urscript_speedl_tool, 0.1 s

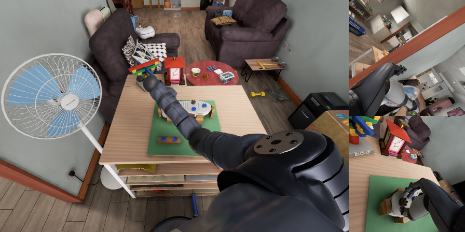R -43 570 602, 0 100 0, 62 0 79, 29, tips 15 25 124, 24 69 126, 6 69 125, -10 41 65, -21 39 59. L -581 175 -5, 36 -13 93, 93 -3 -36, 96, tips 15 12 123, 21 -106 124, 4 -106 125, -13 -107 122, -28 -104 102. Base. Head -37 49. Camera 1467, 0 75 66, 100 0 0

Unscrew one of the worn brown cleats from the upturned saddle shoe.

speedl(in_tool([-0.012, -0.004, -0.008, 0.00, 0.00, 0.75]), a=5) # right
rq_move(185) # right
set_thumb([0.000, -0.023, 0.012]) # right
set_index([0.008, 0.018, 0.010]) # right
set_middle([0.010, 0.020, 0.010]) # right
set_ring([0.000, 0.000, 0.000]) # right
set_little([0.000, 0.000, 0.000]) # right
speedl(in_tool([0.000, 0.000, 0.000, 0.00, 0.00, 0.00]), a=5) # left
rq_move(0) # left
set_thumb([0.000, 0.000, 0.000]) # left
set_index([0.000, 0.000, 0.000]) # left
set_middle([0.000, 0.000, 0.000]) # left
set_ring([0.000, 0.000, 0.000]) # left
set_little([0.000, 0.000, 0.000]) # left
set_base([0.000, 0.000, 0.00])
set_head([0.00, 0.00])
